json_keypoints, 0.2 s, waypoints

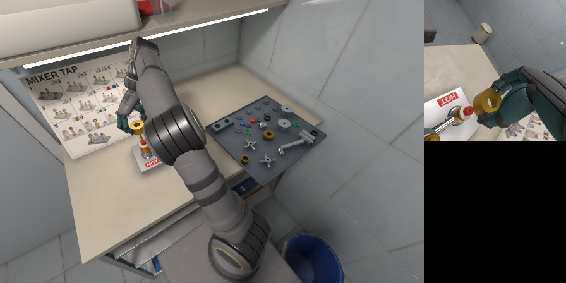R 483 73 166, -1 0 -100, -30 95 0, 36, tips 12 12 105, 20 61 105, 5 60 105. Base. Head -34 50. Camera 4 115 591, 53 -36 -76, -56 -83 0
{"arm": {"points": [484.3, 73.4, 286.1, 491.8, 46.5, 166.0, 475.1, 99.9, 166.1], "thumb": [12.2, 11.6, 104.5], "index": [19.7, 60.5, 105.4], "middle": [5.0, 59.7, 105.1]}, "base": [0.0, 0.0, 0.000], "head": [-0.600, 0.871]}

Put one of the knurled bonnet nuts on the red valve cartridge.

{"arm": {"points": [484.9, 75.8, 272.6, 491.2, 56.3, 152.5, 477.7, 95.8, 152.6], "thumb": [12.3, 26.0, 102.6], "index": [19.0, 54.5, 104.2], "middle": [4.9, 52.9, 103.1]}, "base": [0.0, 0.1, 0.000], "head": [-0.602, 0.872]}
